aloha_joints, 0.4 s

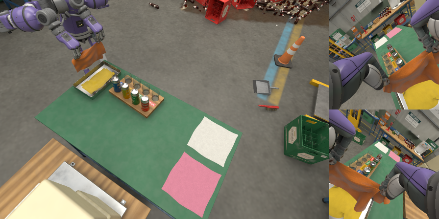R joints 134 46 -89 96 -92 70 -151, 568 -142 317, 0 0 -100, 92 40 0, 0, tips 12 36 123, 21 43 123, 4 46 125, -13 47 122. L joints 139 17 -91 99 78 -102 101, 503 1 318, 1 1 -100, -92 -39 -1, 0, tips 18 -36 123, 17 -48 125, 5 -42 123, -13 -47 122. Torso joints 444. Base. Camera 1479 -205 1035, -41 34 -85, 55 83 6
[2.434, 0.291, -1.583, 1.736, 1.363, -1.779, 1.770, 0.00, 0.018, -0.036, 0.123, 0.017, -0.048, 0.125, 0.005, -0.042, 0.123, -0.013, -0.047, 0.122, 2.339, 0.811, -1.554, 1.679, -1.611, 1.230, -2.631, 0.00, 0.012, 0.036, 0.123, 0.021, 0.043, 0.123, 0.004, 0.046, 0.125, -0.013, 0.047, 0.122, 0.444, 0.000, 0.000, 0.000]

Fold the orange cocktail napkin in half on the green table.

[2.434, 0.291, -1.582, 1.736, 1.363, -1.779, 1.770, 0.00, 0.017, -0.052, 0.117, 0.019, -0.035, 0.118, 0.005, -0.040, 0.122, -0.013, -0.047, 0.122, 2.339, 0.810, -1.554, 1.679, -1.611, 1.230, -2.632, 0.00, 0.017, 0.053, 0.116, 0.019, 0.035, 0.119, 0.005, 0.041, 0.121, -0.013, 0.047, 0.122, 0.444, 0.000, 0.000, 0.000]
